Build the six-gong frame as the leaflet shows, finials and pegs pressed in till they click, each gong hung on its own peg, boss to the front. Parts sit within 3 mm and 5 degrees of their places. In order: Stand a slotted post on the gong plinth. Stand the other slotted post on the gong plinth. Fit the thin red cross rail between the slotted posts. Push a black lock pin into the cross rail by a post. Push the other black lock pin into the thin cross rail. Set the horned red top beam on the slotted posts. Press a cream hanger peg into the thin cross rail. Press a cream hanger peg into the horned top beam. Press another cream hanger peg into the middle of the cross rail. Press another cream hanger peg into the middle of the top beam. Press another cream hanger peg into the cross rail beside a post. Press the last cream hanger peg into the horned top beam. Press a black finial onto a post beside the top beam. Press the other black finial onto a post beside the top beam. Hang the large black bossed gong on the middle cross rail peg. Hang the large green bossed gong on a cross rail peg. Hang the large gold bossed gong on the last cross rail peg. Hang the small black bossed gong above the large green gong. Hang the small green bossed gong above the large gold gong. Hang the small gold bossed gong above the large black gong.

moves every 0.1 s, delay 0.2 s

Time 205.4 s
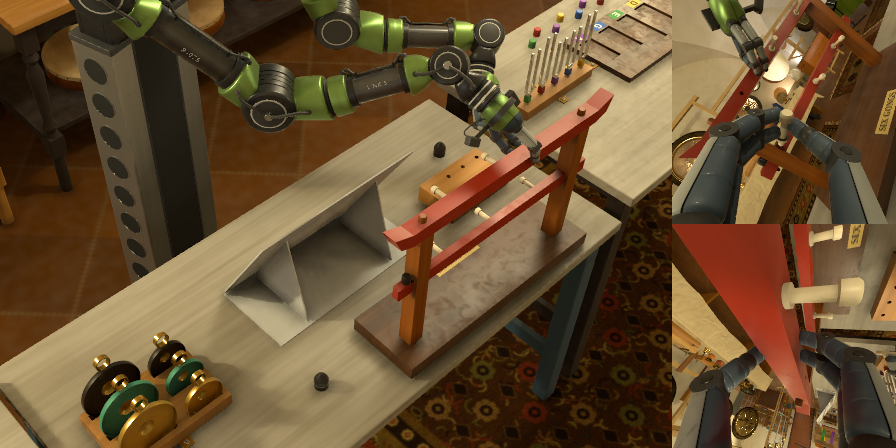C546 R590804590554584499449534579031t500475645i512523646m488523646e469783604 L584825639510498401458590494005t500512645i512489647m488490647e503802696

L509471477515530472500
L512471475515530472500
L514472473515530473500
L518474469514529474500
L521477467514527475500
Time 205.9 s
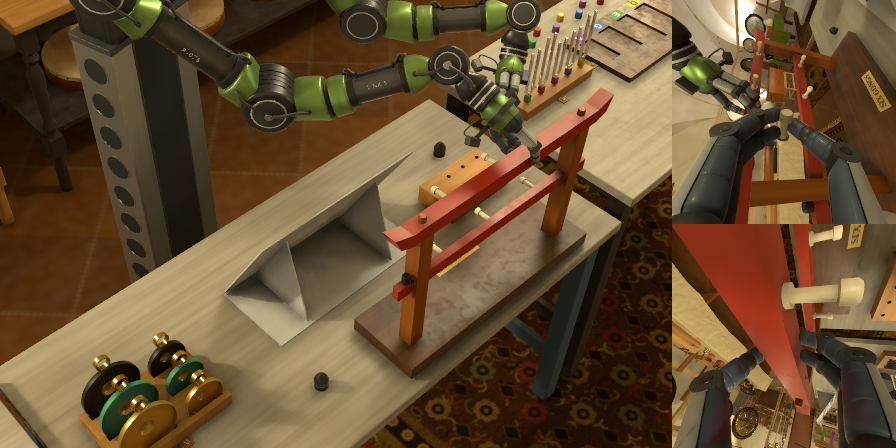C546 R590804590554584499449534579031t500475645i512523646m488523646e469784604 L585815632477519404493598521005t500512645i512489647m488490647e517793690

L523483468511522480500
L522490472508516485500
L519496478505509491500
L516499483
L512501489
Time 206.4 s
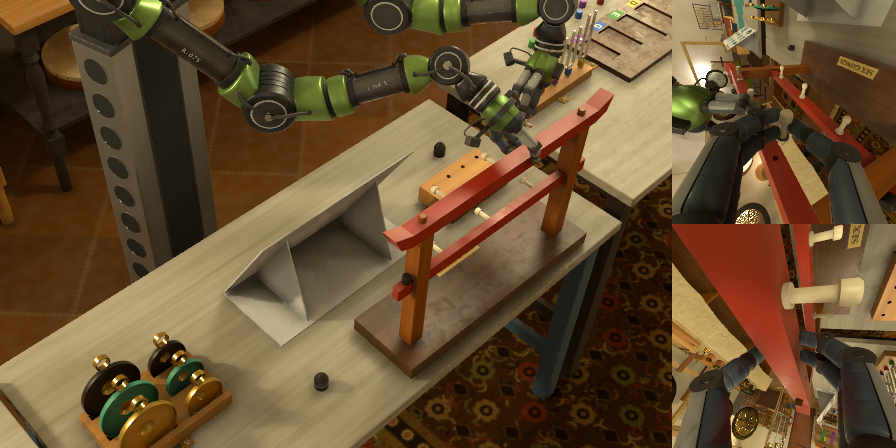C546 R590804590554584499449534579031t500475645i512523646m488523646e469784604 L592805619455547424537587533005t500512645i512489647m488490647e531779679

hold
L505502497
hold
hold
hold
